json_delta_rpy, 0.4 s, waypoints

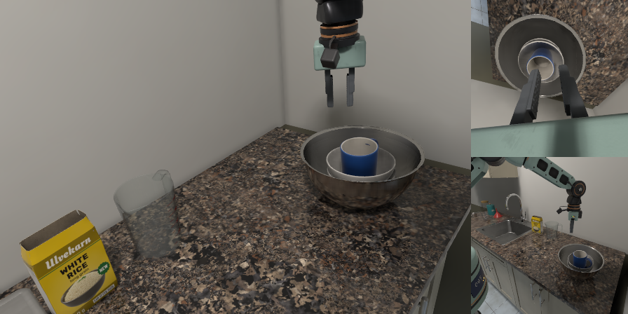R 672 103 250, -1 -4 -100, 27 96 -4, 25. Camera 32 294 520, 88 3 -48, -3 -99 -12

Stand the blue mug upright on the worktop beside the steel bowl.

{"arm": {"position": {"x": 65.4, "y": -28.4, "z": -89.4}, "rotation": {"roll": -2.0, "pitch": -0.6, "yaw": -14.3}}}
